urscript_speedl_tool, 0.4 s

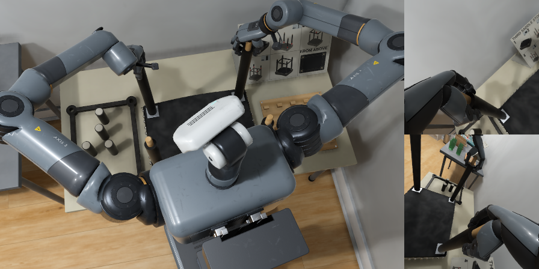R 153 1087 698, 11 99 -4, -96 12 25, 36, tips 17 22 123, 26 75 125, 6 75 125, -15 69 121. L -209 1087 627, 1 100 -10, 4 -10 -99, 36, tips 16 -22 124, 26 -73 125, 6 -75 125, -14 -66 121. Base. Camera 1550, 0 94 34, 100 0 0

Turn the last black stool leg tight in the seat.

speedl(in_tool([-0.002, 0.000, 0.000, 0.01, -0.22, -2.03]), a=5) # right
rq_move(131) # right
set_thumb([0.001, -0.016, 0.000]) # right
set_index([0.001, 0.006, 0.000]) # right
set_middle([0.000, 0.007, -0.002]) # right
set_ring([-0.003, 0.024, 0.000]) # right
speedl(in_tool([-0.003, -0.003, -0.001, 0.01, 0.21, -2.01]), a=5) # left
rq_move(129) # left
set_thumb([0.000, 0.014, 0.000]) # left
set_index([0.003, -0.013, 0.000]) # left
set_middle([0.000, -0.008, 0.000]) # left
set_ring([-0.003, -0.030, 0.000]) # left
set_base([0.000, 0.000, 0.000])
